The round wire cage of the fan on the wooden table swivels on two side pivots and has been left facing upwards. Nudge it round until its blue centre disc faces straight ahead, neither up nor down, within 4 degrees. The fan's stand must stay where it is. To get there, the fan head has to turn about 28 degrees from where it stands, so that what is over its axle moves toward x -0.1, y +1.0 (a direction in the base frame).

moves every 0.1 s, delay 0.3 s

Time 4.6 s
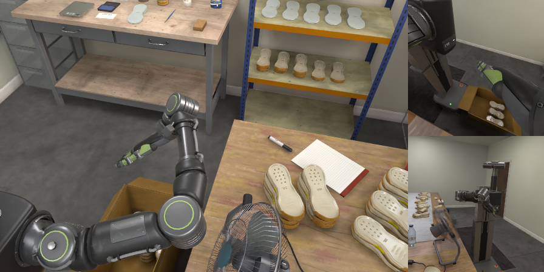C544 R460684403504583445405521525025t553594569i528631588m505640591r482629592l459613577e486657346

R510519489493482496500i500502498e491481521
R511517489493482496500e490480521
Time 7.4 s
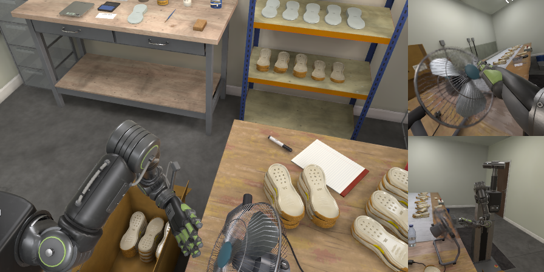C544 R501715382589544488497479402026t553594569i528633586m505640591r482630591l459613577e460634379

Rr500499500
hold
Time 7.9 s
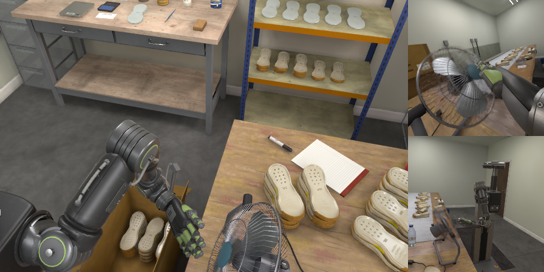C544 R502715382589544489500477403026t553594569i528633586m505640591r482629592l459613577e459634379

Rr500503496
hold
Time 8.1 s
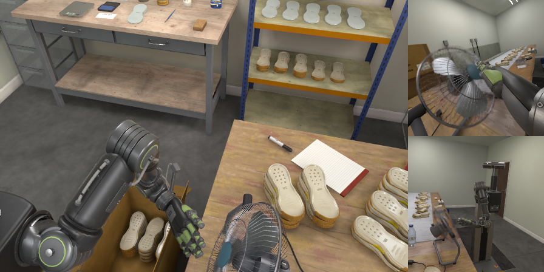C544 R501715381589544489500477403026t553594569i528633586m505640591r482629591l459613577e459634379

hold
R502505499
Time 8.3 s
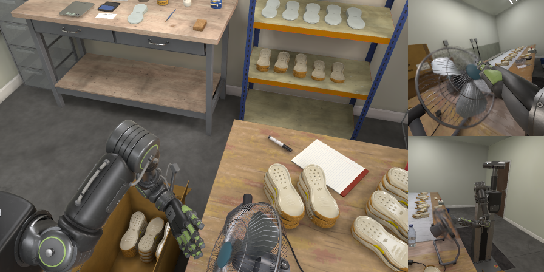C544 R501715381589544489500477403026t553594569i528633586m505640591r482630591l459613577e459634379

R505511499499499499500
R509516499
R511519499499499499500
R511519499499499499500e506525511
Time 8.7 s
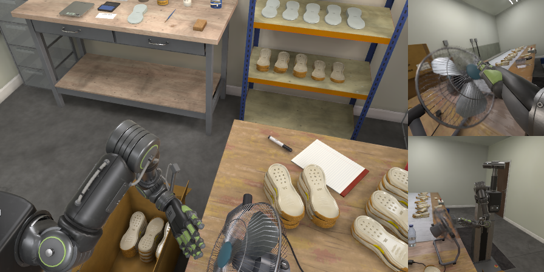C544 R502716381589544489500477403026t553594569i528633586m505640591r482630591l459613577e460636380

R510518498499498498500
R509517498
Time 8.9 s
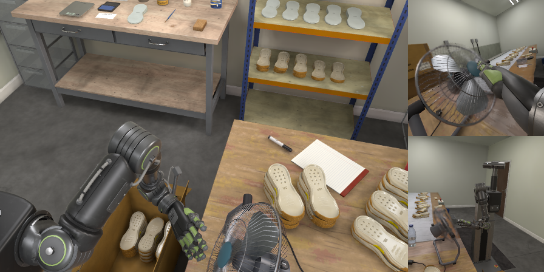C544 R504720381590543489500476403026t553594569i528633586m505640591r482630591l459613577e460639382

R507515498499498498500
R504513498499498497500
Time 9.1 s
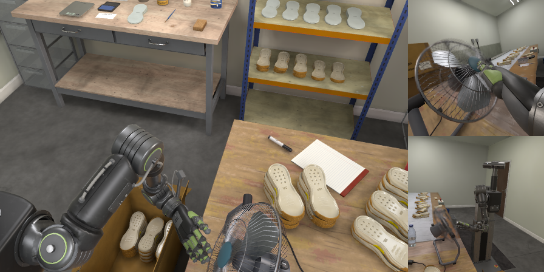C544 R506723381590542489500475403026t553594569i528633586m505640591r482630591l459613577e461641383

R503514498499498496500r498501498
R504515498500498495500
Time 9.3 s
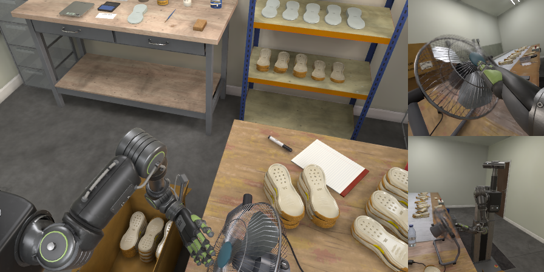C544 R509726381591541490501474403026t553594569i528633586m505640591r482630591l459613577e462645384

R505515497501498495500m497498503r496500500
R505514498502497495500r494497503
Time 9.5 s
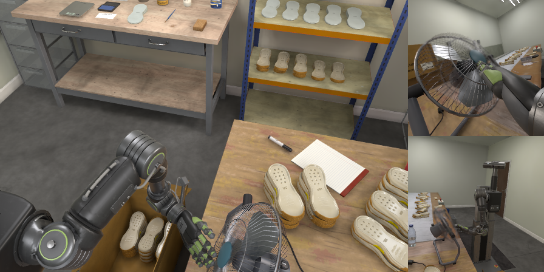C544 R509728381592539490501472404027t553594569i528633586m506642589r485632588l459613577e462648386

R505514498502497494500m496496505r495499500
R506514497502497494500m495495507r494499500
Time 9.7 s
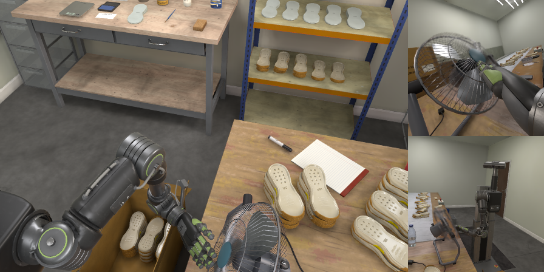C544 R509731381593535489500470405027t553594569i528633586m508643588r486633586l459613577e461652388

R507514497502497494500m495494507r494497502
R507513498502497495500m494493508r494498500
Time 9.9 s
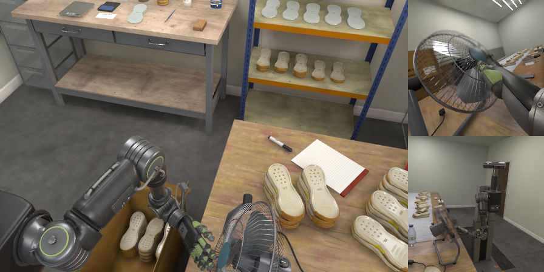C544 R510733381594531489499469405028t553594569i528633586m508644587r486634586l459613577e460658390

R508513498502497495500r494496502
R509512498502497495500m493492509r496498500
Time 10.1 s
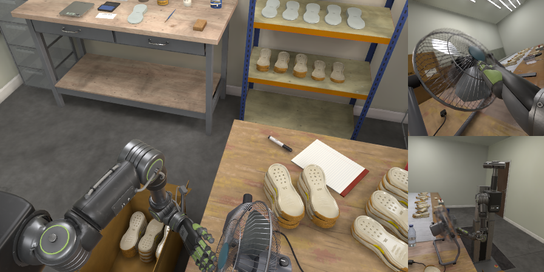C544 R511735381596527489498468405028t553594569i528633586m508644587r485634586l459613577e460662391

R509513497502497494500m492493509r498498499
R509513497502497494500m492490512r500499500
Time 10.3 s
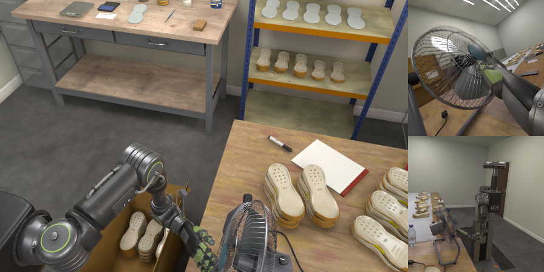C544 R512737380597523489497467406028t553594569i528633586m508645586r481633587l459613577e459666391

R510512497502496495500i500499501m491489512r503500501e500524498
R510511498502496496500m491490512r504502500
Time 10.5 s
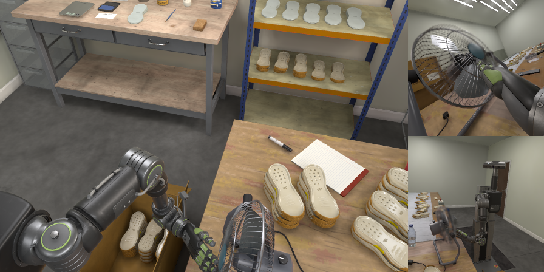C544 R513739380597520489496467406029t553594569i529633585m508645585r478631588l459613577e459668391

R509510498502496497500m490490512r503501501
R507506498502497498500i499498502m491489512
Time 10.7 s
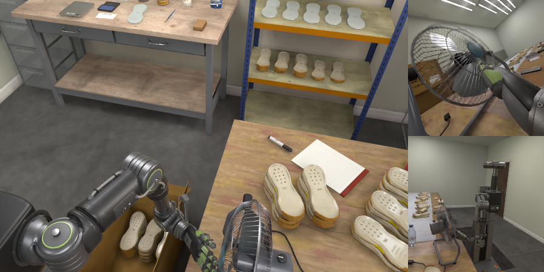C544 R514741380598515489495466406029t553594569i529634585m508645585r478630587l459613577e458672391

Ri499497503m491488513
Ri499497503m493488512r500501499
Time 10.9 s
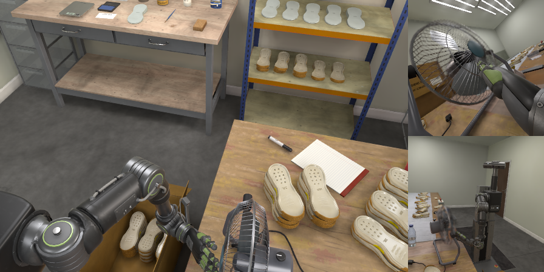C544 R516743380599511490494466406029t553594569i529633585m506645586r481631587l459613577e459677391

Rm494488511r500501499
Rm495488511
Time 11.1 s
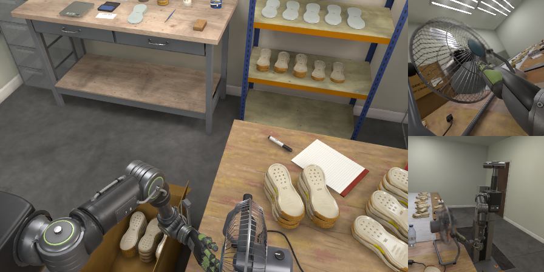C544 R516743380599509490494465406028t553594569i529632586m504643588r482631588l459613577e459678390

R503502500m496487512
R500499501503497501500
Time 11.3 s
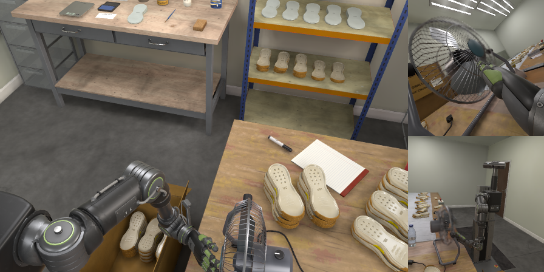C544 R516743379599509490494466406026t553594569i528631587m503642589r482632588l459613577e459678390

R495495502503498502500m497487512
R488486503504499505500m498487511
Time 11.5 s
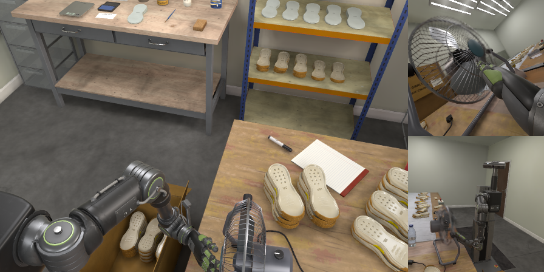C544 R516743379599509490494466406026t553594569i528631587m502641590r481632587l459613577e459678390

R482478503505500507500i500501499m500489509
R477469503505502509500m502495505
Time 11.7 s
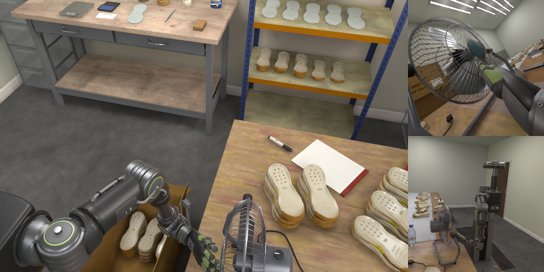C544 R515743380599510491494467406024t553594569i528630588m500638593r481632587l459613577e459676391

R476464502506504511500m504508494e503452494
R479462501506504511500m505510492e505451487
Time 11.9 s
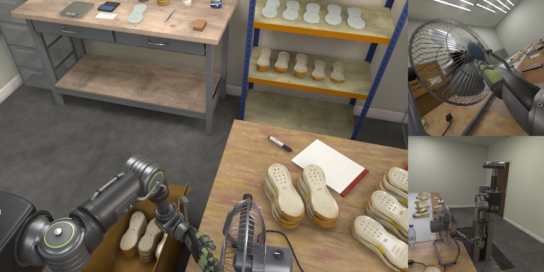C544 R512739381598515491496470405019t553594569i528630588m499629601r481632587l459613577e459669392

R483462500506504511500m504509492e504455483
R486465500505504510500m502505494e502461482
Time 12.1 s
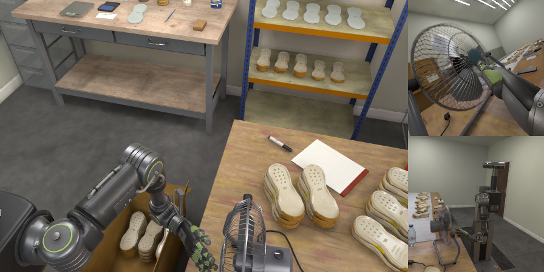C544 R507732381597523489496473404020t553594569i528631587m501630601r481632587l459613577e459657390

R488468500504504509500m501503497e501469482
R491477500503503506500
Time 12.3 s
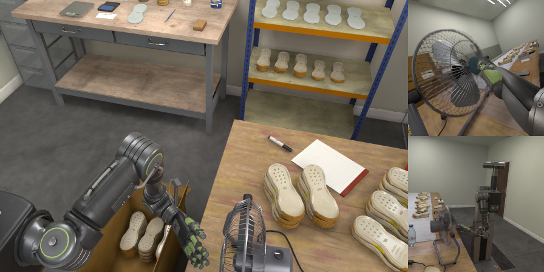C544 R504726382595530488496476403023t553594569i528631587m504636595r481632587l459613577e460652388

R495486499502502503500
R497494499
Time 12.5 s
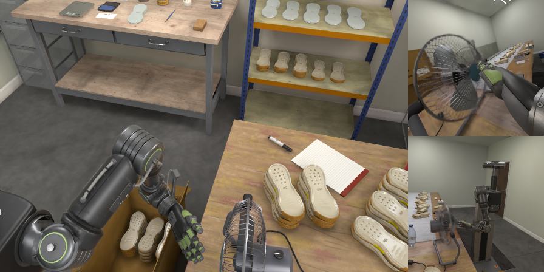C544 R502719382592538487495479402025t553594569i528631587m505639592r481632587l459613577e460642384

R499498499500501500500
hold
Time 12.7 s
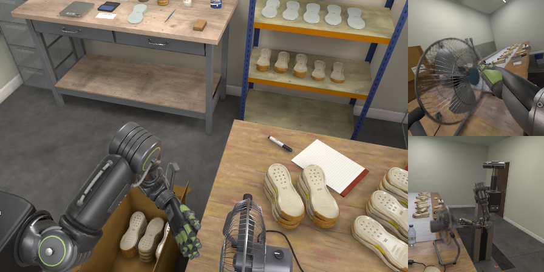C544 R500715382590542486494481402025t553594569i528631587m505640591r481632587l459613577e461636379

hold
hold
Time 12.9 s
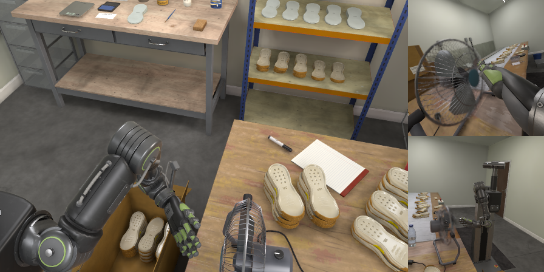C544 R500714382589542485493481402025t553594569i528631587m505640591r481632587l459613577e461634378

hold
hold
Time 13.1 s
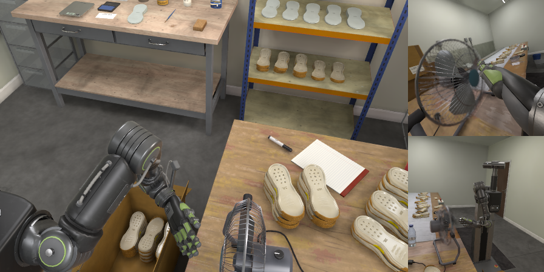C544 R500714382589542485493481402025t553594569i528631587m505640591r481632587l459613577e461634378

hold
hold
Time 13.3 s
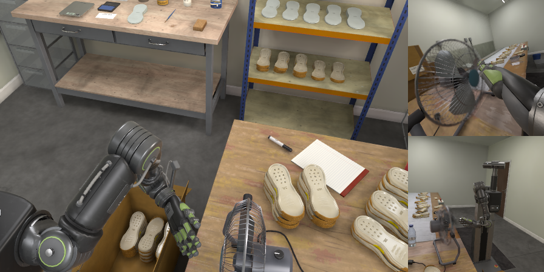C544 R500714382589542485493481402025t553594569i528631587m505640591r481632587l459613577e461634378

hold
hold
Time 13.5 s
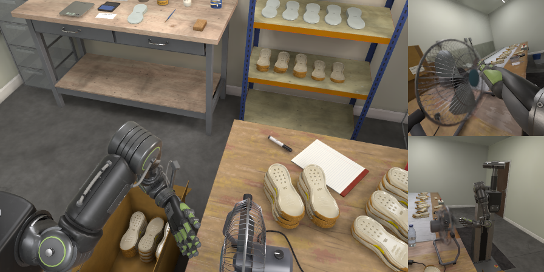C544 R500714382589542485493481402025t553594569i528631587m505640591r481632587l459613577e461634378

hold
hold
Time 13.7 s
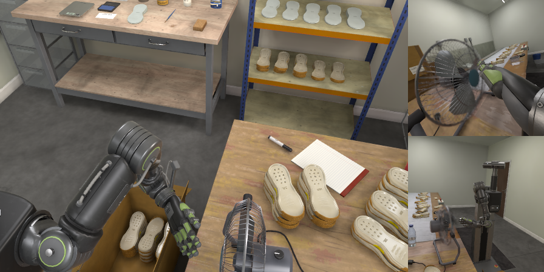C544 R500714382589542485493481402025t553594569i528631587m505640591r481632587l459613577e461634378

done
